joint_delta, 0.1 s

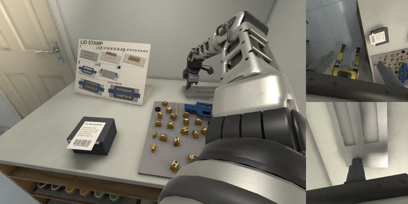R joints -36 112 -21 53 -35 44 -83, 329 -755 893, 17 -24 -96, -55 78 -29, 0. L joints 150 -12 -130 44 -16 106 -135, 403 -43 1275, 0 0 -100, 0 -100 0, 110. Torso joints 388. Base. Head -55 35. Camera 92 -73 1277, 47 -67 -58, -82 -58 0

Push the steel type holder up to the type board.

R573506427564490485489500 L504504501508501497501500 B500500500
